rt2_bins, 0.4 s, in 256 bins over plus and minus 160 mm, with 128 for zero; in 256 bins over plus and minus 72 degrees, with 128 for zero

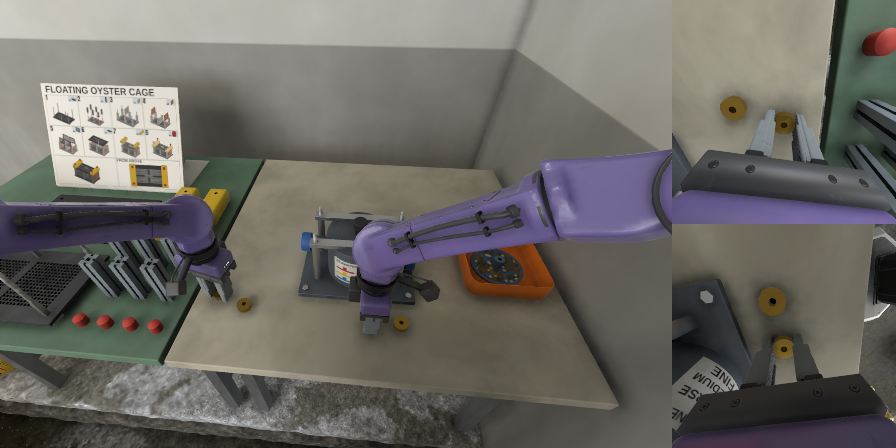R 443 -64 17, -1 0 -100, -100 9 1, 27. L 506 255 17, 0 0 -100, 30 95 0, 27. Base. Camera 134 1 557, 74 1 -68, 1 -100 0

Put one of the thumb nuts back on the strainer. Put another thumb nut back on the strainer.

0 136 123 175 128 128 177 254 138 110 166 128 128 155 252 128 128 128
